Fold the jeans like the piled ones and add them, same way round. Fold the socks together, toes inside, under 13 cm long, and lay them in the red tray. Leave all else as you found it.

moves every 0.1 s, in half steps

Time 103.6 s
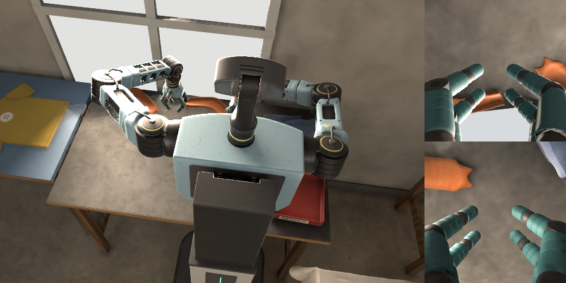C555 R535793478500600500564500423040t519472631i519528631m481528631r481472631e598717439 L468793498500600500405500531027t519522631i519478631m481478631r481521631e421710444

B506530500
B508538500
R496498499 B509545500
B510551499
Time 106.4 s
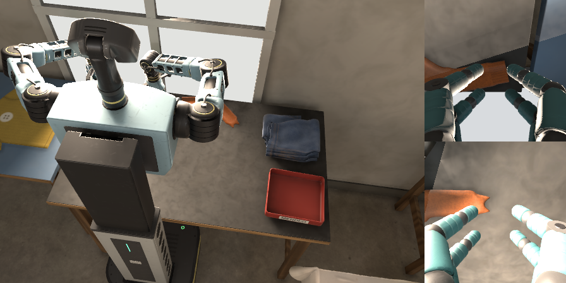C555 R447798510501600499563499423040t519472631i519528631m481528631r481472631e509720469 L383798533501600499401501513027t519522631i519478631m481478631r481521631e342713475

R462548518502504502500 L483550537502468500500
R470552515504504501500 L487552532502474500500
R479552509505504503500 L492552526502480498500
R487548506507504503500 L495548519502486498500
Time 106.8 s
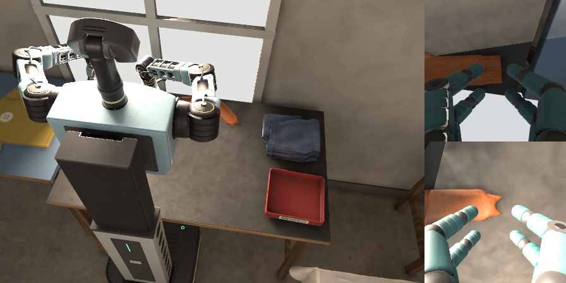C555 R442807513500600500561500421040t519472631i519528631m481528631r481472631e499725468 L381807539502600499400502498027t519522631i519478631m481478631r481521631e348718477

R492538503 L498538510501490496500
R498528500505502503500 L499528506
R500516498
L500506500500498500500
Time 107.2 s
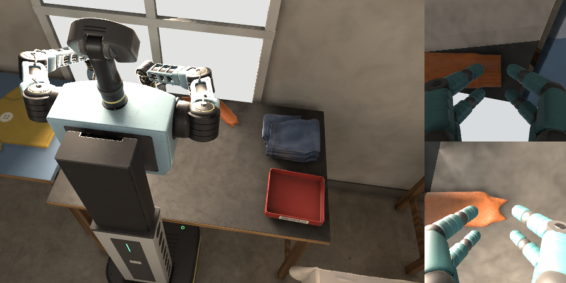C555 R441812513498600502561503420040t519472631i519528631m481528631r481472631e497728467 L380812541503600500400503495027t519522631i519478631m481478631r481521631e351722478

L502500498
hold
hold
R506514501 L504512497
R509526503 L508526497
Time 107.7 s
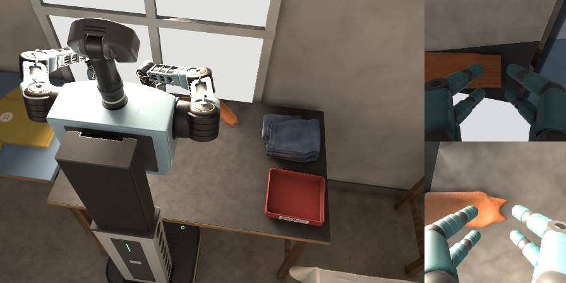C555 R441813513498600502560503420040t519472631i519528631m481528631r481472631e497728466 L381813541503600499400503494027t519522631i519478631m481478631r481521631e352722478

R509532503 L508532497
R506528501 L506526497
R506524499 L503522495
R504520497 L501518496
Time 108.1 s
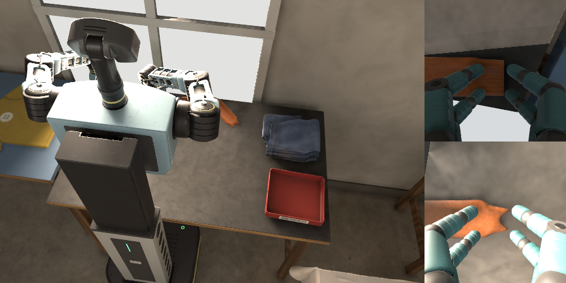C555 R442818514498600502560503420040t519472631i519528631m481528631r481472631e494731465 L381818541503600499400503494027t519522631i519478631m481478631r481521631e355725478

R501512496 L501512496
L502506498
R502502498
hold
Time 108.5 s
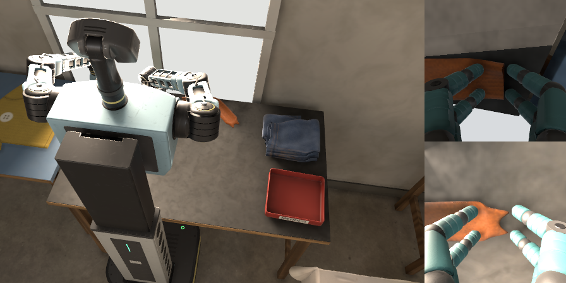C555 R442820514498600502561503420040t519472631i519528631m481528631r481472631e493732465 L381820540503600500400503494027t519522631i519478631m481479631r481522631e356726478

Lr500501500
Lm500499500
Rt500504500i500495500m500496500r500505500 L504500497t500495500i500505500m500505500r500496500
R500500500
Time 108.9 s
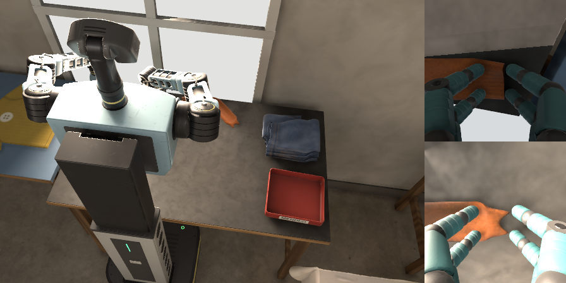C555 R442820514498600502560503420038t519473631i519528631m481526631r481474631e493732464 L382820540503600500400503494023t519519631i519480631m481480631r481521631e356726478

R498500502t500504500m500496500 L506500497t500495500i500505500m500505500
R499500504t500504500i500495500m500496500r500505500 L506500497t500495500i500506500m500505500r500495500
R496500503t500504500i500495500m500496500 L506500497t500495500i500506500m500505500r500495500
R496500503t500504500i500495500m500496500r500504500 L506500497t500495500i500506500m500505500
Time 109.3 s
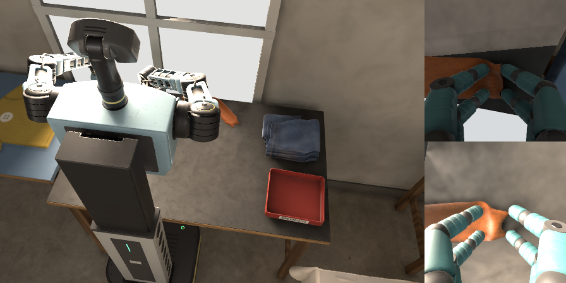C555 R442820515498600502560503420030t519478631i519524631m481522631r481478631e492732464 L383820541504600500400504494013t519514631i519485631m481484631r481516631e357726479

R496500503t500504500i500495500m500496500r500505500 L506500497t500495500i500506500m500505500r500495500
R498500502t500504500i500495500m500496500 L508500497t500495500i500506500m500505500r500495500
R498500502t500504500i500495500m500496500r500505500 Lt500495500i500506500m500506500r500495500
R498500502t500504500i500495500m500496500r500505500 L508502497t500495500i500506499m500506500r500495500
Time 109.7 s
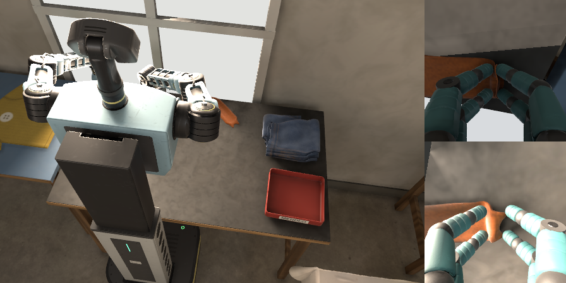C555 R441820515498600502560503420021t519483631i519520631m481517631r481483631e490732464 L384820541504600500400504494001t519508631i519490632m481490631r481510631e357726479

R497500505t500504500i500495500m500496500r500505500 Lt500495500i500507499m500506500r500495500
Rt500504500i500494500m500496500r500505500 L504502497t500494499i500507499m500506499r500495500
R496500503t500504500i500494500m500496500r500505500 Lt500498499i500502499m500507499r500494500
R498500502t500504500i500494500m500496500r500505500 Lm500503499r500493499
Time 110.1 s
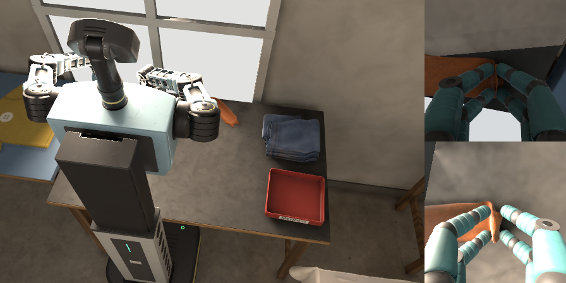C555 R440820516498600502560503420010t519488631i519514631m481513631r481488631e488732464 L384819541504600500400504494001t519508632i519491632m481492633r481508633e358726479

R498500502t500504500i500494500m500496500r500505500 Lt500496498i500504498r500496498
Rt500505500i500494500m500496500r500505500 Lt500491496i500512495m500511495r500490495
Rt500505500i500494500m500496500r500505500 Lt500487494i500519491m500518491r500483491
Rt500505500i500494500m500495500r500506500 Lt500484492i500524488m500523488r500478488
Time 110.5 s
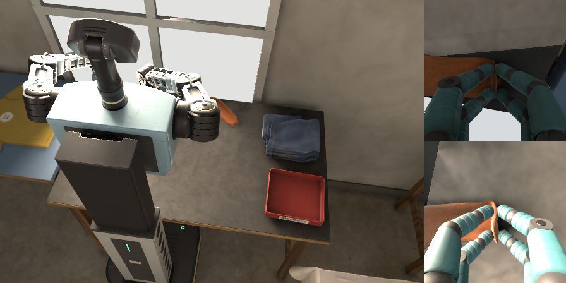C555 R440820517498600503560503420002t519491631i519510632m481511631r481491632e487732464 L384819541504600500400504494000t519507632i519491632m481492632r481508632e358726479

Rt500506500i500493499m500494500r500506500 L501502496500500500500
Rt500501499i500491498m500493499r500502499
Ri500495498m500491498
Rt500507497i500490496m500492496r500509496
Rt500513495i500484492m500485492r500517492
Rt500517493i500478488m500479488r500524488
Rt500517492i500476487m500477488r500524487
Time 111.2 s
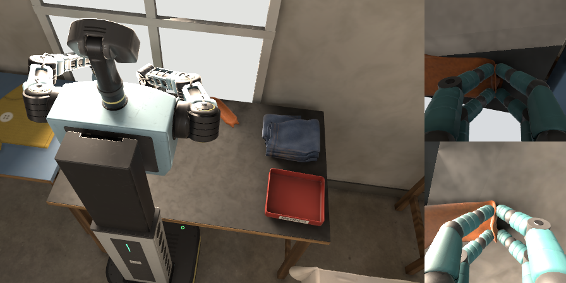C555 R440819517498600503560503420000t519492632i519508633m481509632r481492632e487732464 L384819541504600500400504494000t519507632i519491632m481492632r481508632e357726479

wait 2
R504496497 L501496496
R503486495 L501486496
R503472493502500500500 L501472494
R502460490 L501460492500500498500
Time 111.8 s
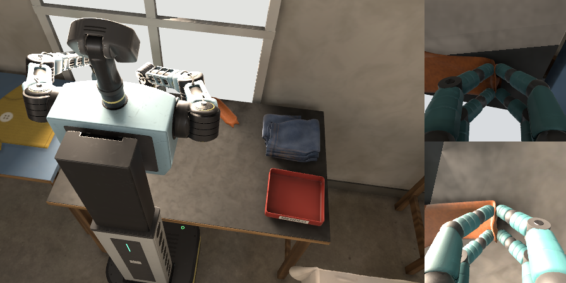C555 R440817517498600503560504420000t519492632i519508633m481509632r481492632e490731465 L384817540504600500400504494000t519507632i519491632m481492632r481508632e356725479

R504450485502500502500 L502450488
R506446483 L504446483
R509446478500500502500 L509444480500500498500
R512450472500500502500r500524488 L513448476499502496500
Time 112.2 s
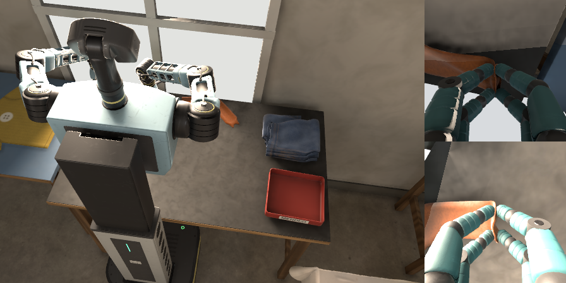C555 R440808514497600505560505420000t519493632i519508633m481509632r481492632e498726467 L385808538505600500400505494000t519507632i519491632m481492632r481508632e350720477

R521452466500502502500 L522452468
R530454459500502502500 L529454463497502496500
R538458454500504502500 L539458460497504496500
R543464451500504502500 L546464459499504496500
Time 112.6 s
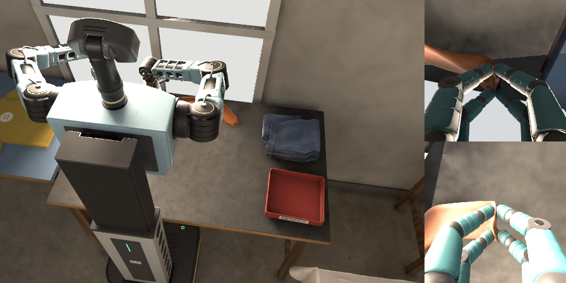C555 R445800507496600506559507420000t519493632i519508633m481509632r481493632e509722468 L390801532507600499400507496000t519507632i519491632m481492632r481508632e345716475

R548472454 L549470464499504496500
R551478462500504500500 L552478470e507488507
R552486468 L553484476500504498500
R553492474498504500500 L554490482
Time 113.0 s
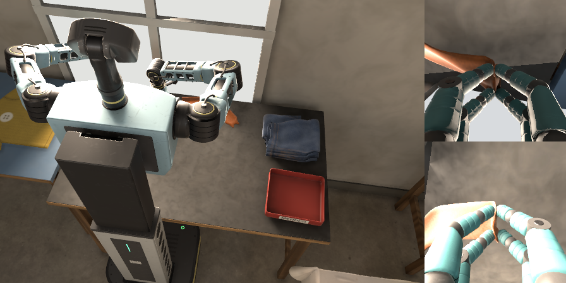C555 R453797501496600507557508418000t519493632i519508633m481509632r481493632e520719466 L399797527509600499400508498000t519507632i519491632m481492632r481508632e345714476

R555494478 L558494483500504500500
R558494479498502500500 L558494485
R560496479498502500500 L562494485500504500500
R560496481 L562494485
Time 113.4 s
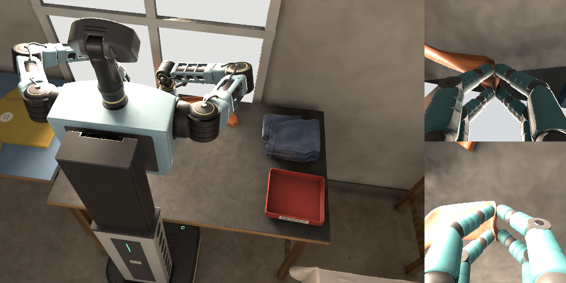C555 R463796498495600506556508418000t519493632i519508633m481509632r481493632e530717462 L409796525508600499400508500000t519507632i519491632m481492632r481508632e349714479

R558498483500502500500 L561496487
R553498486 L555498488500502498500
R541498490500502500500 L543498492
R529498492 L529498494
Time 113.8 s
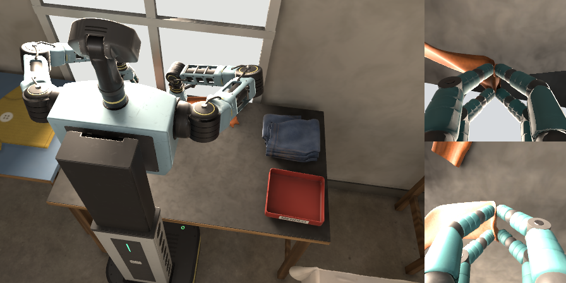C555 R472796496495600506555508417000t519493632i519508633m481509632r481493632e537716458 L418796524509600499400509501000t519506632i519491632m481492632r481508632e355715481

R518500495 L518498495
hold
R502500498
R500500498500502498500
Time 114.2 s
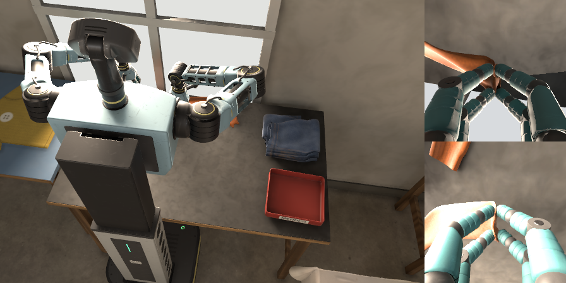C555 R473796496495600506555508417000t519493632i519508633m481509632r481493632e539716457 L420796524509600499400509501000t519506632i519491632m481492632r481508632e356715482

hold
hold
R500498498500500500500
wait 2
L498500498
hold
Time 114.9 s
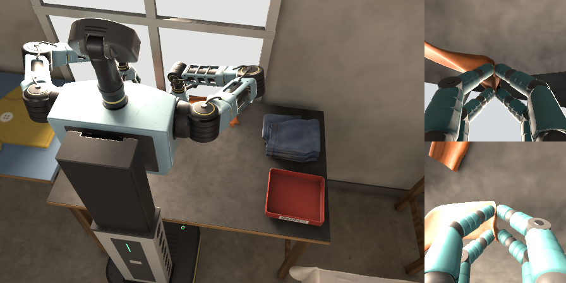C555 R473796496496600506555507417000t519493632i519508633m481509632r481493632e539716457 L420796524509600499400509501000t519506632i519491632m481492632r481508632e356715482

hold
hold
hold
B500499500
B500493500
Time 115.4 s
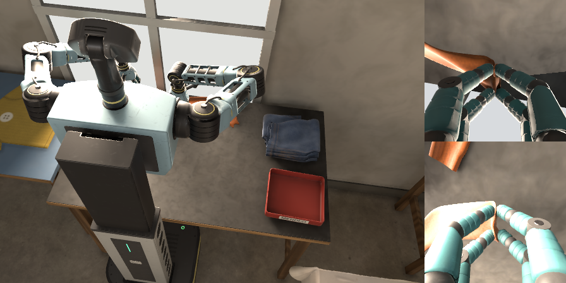C555 R473796496496600506555507417000t519493632i519508633m481509632r481493632e539716457 L419796524509600499400509501000t519506632i519491632m481492632r481508632e356715482

B500480500
B500466500
B500455499
B500447499
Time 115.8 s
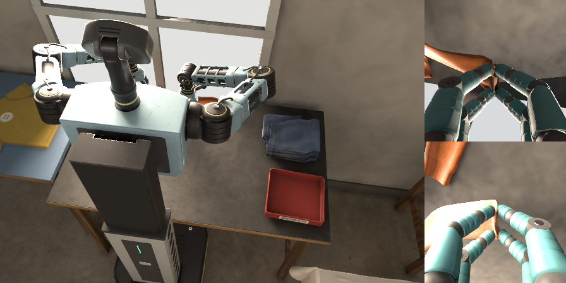C555 R482796494496600506555507417000t519493632i519508633m481509632r481493632e552716455 L429796522510600499400510501000t519506632i519491632m481492632r481508632e369715480

L504498497500500502500 B500442499
B500443500
B500448500
B500456500
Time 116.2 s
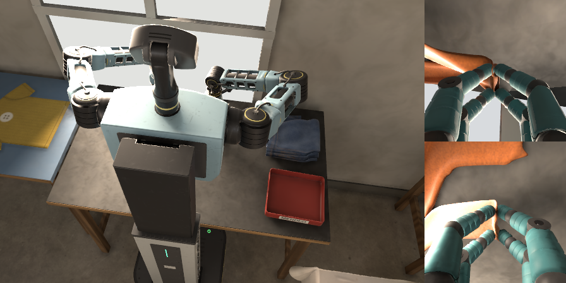C555 R508796491496600506554507416000t519493632i519508633m481509632r481493632e576716452 L454796519508600499400508501000t519506632i519491632m481492632r481508632e393715477

B500466499
B500480500
hold
hold
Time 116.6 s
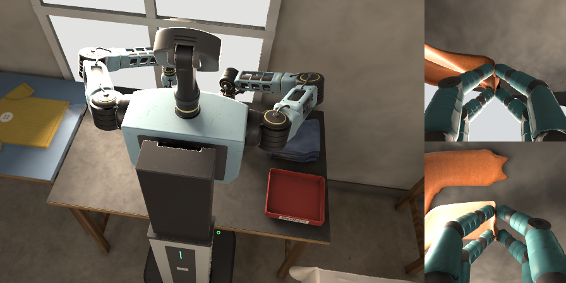C555 R521796489495600506554508416000t519493632i519508633m481509632r481493632e585716450 L467796517508600499400508501000t519506632i519491632m481492632r481508632e403715475

hold
hold
hold
hold
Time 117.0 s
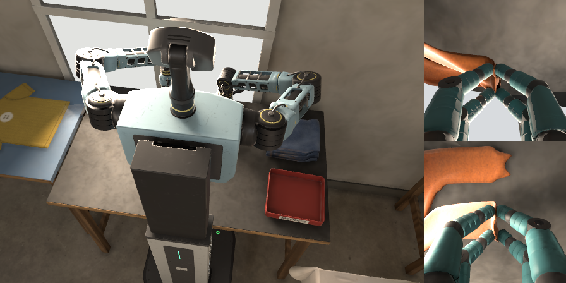C555 R519796489496600506554507416000t519493632i519508633m481509632r481493632e585716450 L465796517509600499400509501000t519506632i519491632m481492632r481508632e402715475

hold
hold
hold
hold
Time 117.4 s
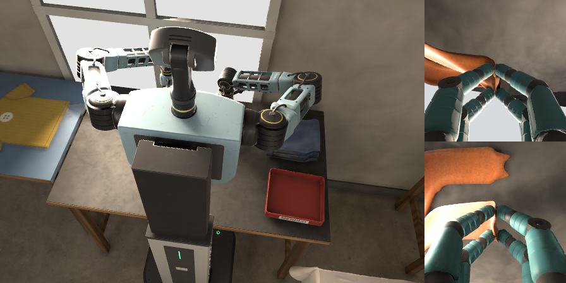C555 R520796489496600506554507416000t519493632i519508633m481509632r481493632e585716450 L466796517509600499400509501000t519506632i519491632m481492632r481508632e403715475

hold
hold
hold
hold
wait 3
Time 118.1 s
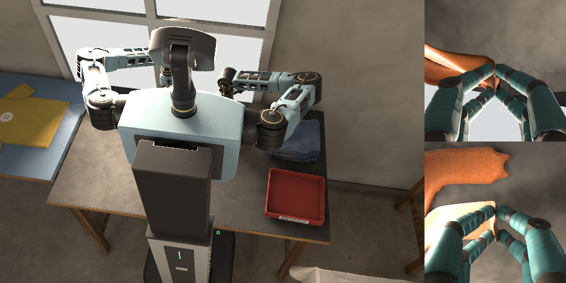C555 R520796489496600506554507416000t519493632i519508633m481509632r481493632e585716450 L466796517509600499400509501000t519506632i519491632m481492632r481508632e403715475

R506498501506500497500 L506498501506500497500
R511500506511500494500 L513498504511500494500
R520500513519500491500 L520500511519500493500
R529502518525500488500 L527502516527500490500
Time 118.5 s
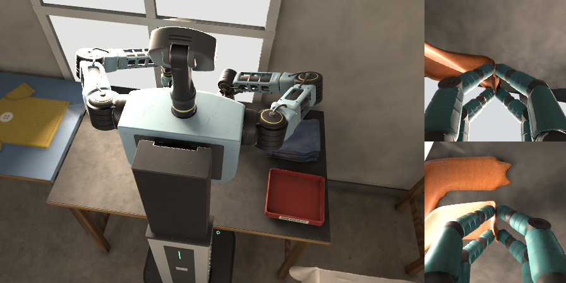C555 R522796491499599513555511417000t519493632i519508633m481509632r481493632e586716450 L468796519511599506401511502000t519506632i519491632m481492632r481508632e402715475

R536504525530502485500 L534504523535502489500
R539506529534504483500 L538504527538502486500
R537512533536504482500 L537510531538502486500
R533520531534504483500 L535518531536502484500
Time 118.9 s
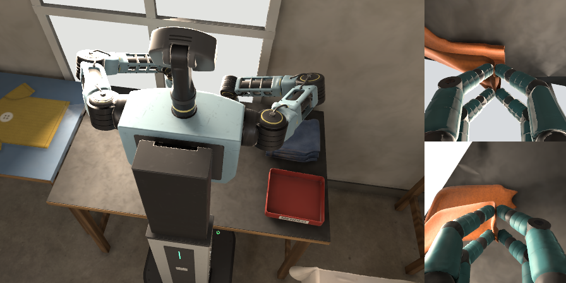C555 R529798497509594532555522419000t519493632i519508633m481509632r481493632e587716449 L475798524519595527402518506000t519506632i519491632m481492632r481508632e402717475

R527532530528504486500 L529530530530502487500
R522540527523504489500 L524538527527502490500
R515538520517502491500 L515538522519502493500e515538494
R510530513511502494500 L510530515514502496500e509536491
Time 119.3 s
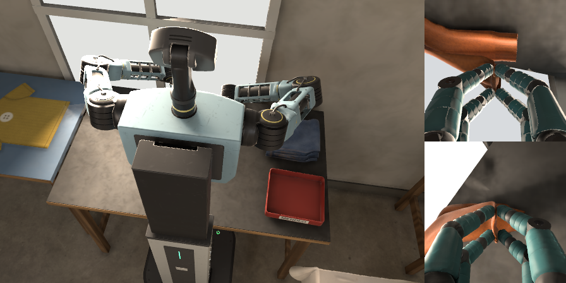C555 R532803501515589542555528421000t519493632i519508633m481509632r481493632e586719449 L478803529524589538403522510000t519506632i519491632m481492632r481508632e404722474

R505518505 L505518505508502497500
hold
hold
L500500498502500500500
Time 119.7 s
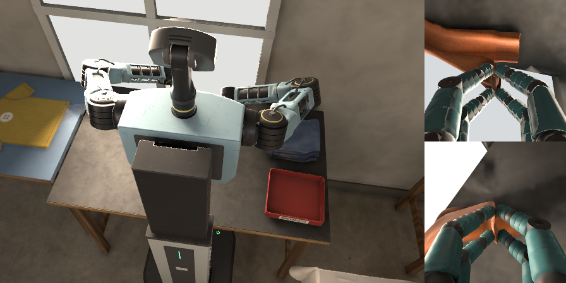C555 R533805502517588544555529422000t519493632i519508633m481509632r481493632e585721449 L479805530525588541403523511000t519506631i519491632m481492632r481508632e404725473

hold
hold
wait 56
R498502498 L500502498
R498506498 L500506500498498500500e506512497
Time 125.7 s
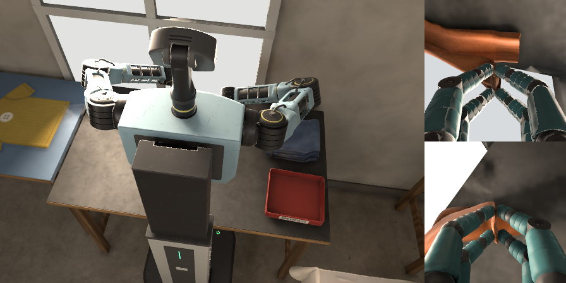C555 R533806502517588544555529422000t519493632i519508633m481509632r481493632e585721449 L479806530525587541403523511000t519506631i519491632m481492632r481508632e405725473

R498512498496498501500 L500512500496498503500e509520495
R500516498494498503500 L500516498494498503500
R500520498490498503500 L500520498490498503500
R500522498489500506500 L500522498488500504500
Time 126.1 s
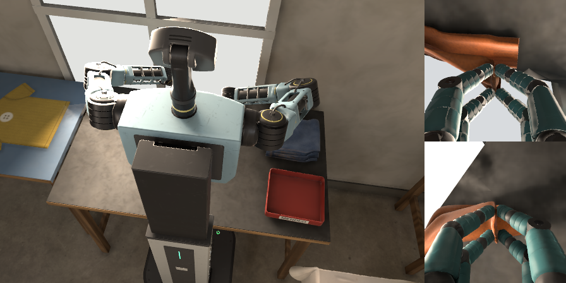C555 R532808502515590542555527421000t519493632i519508633m481509632r481493632e584722449 L479808530524589539403522510000t519506632i519491632m481492632r481508632e406728472

R500524498487498506500 L500524498487498506500
R500522498485498506500 L500522498485498506500
R500520498481498509500 L500520498483498509500
R500518498479498509500 L499516496481498509500
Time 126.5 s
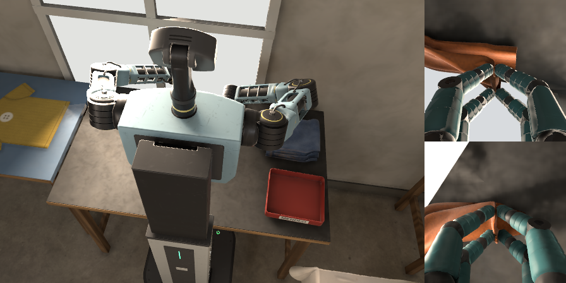C555 R532813502511594532555521419000t519493632i519508633m481510632r481493632e583723450 L479813530519594529402518507000t519506632i519491632m481492632r481508632e411729473

R499516496479498511500 L499514496477498510500
R499514496477498511500 L501512496477498510500
R499510496478498513500e495498505 L499512496477498510500
R499508496479498511500 L499508496479500509500
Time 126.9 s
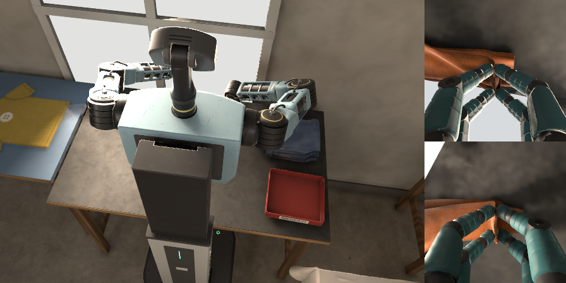C555 R532816502504598519555514417000t519493632i519508633m481510633r481493632e582723450 L479816529514598516401513503000t519506632i519491632m481492632r481508632e417730475

R499504496483498509500 L499506496483500509500
R500502498489500508500 L501502496487500506500
R500500498493500505500
L499498496
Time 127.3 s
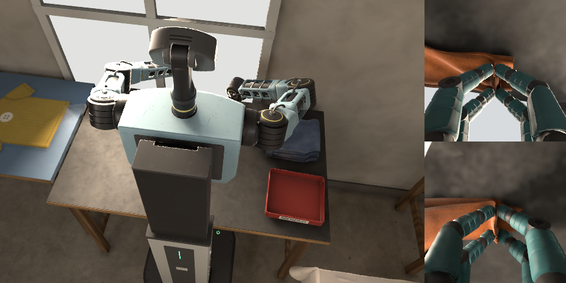C555 R532816501500599512555511417000t519493632i519509633m481510633r481493632e582723450 L479816529511599509401510502000t519506632i519491632m481492632r481508632e422731475

hold
hold
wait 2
Rt500513494i500479489m500480490r500519490 L500500498498500500500t500487494i500521489m500519490r500481490
R501500496498500500500t500499498i500495495m500495495r500503496 L498500498496500501500t500499497i500507494m500505495r500495495
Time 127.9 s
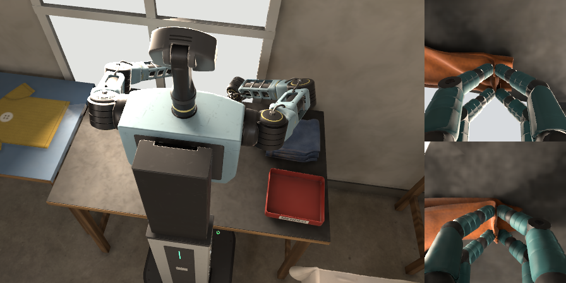C555 R532816501500599512555510417000t519493632i519509633m481510633r481493632e582723450 L479817529510599508401510502000t519506632i519491632m481492632r481508632e423731475

R503500493496500501500t500484499i500513498m500512498r500485499 L495498497496500503500t500513499i500491498m500490498r500510498
R503500491494500501500t500479500i500520499m500518499r500479500 L493498497494500503500t500517500i500486499m500484499r500516499
R503498491t500481500i500520500m500519500r500479500 L491498497494500503500t500516501i500484501m500483501r500517501
R503498491496500501500t500492500i500511500m500511500r500488500 L492500499494500503500t500507501i500491501m500490501r500510501
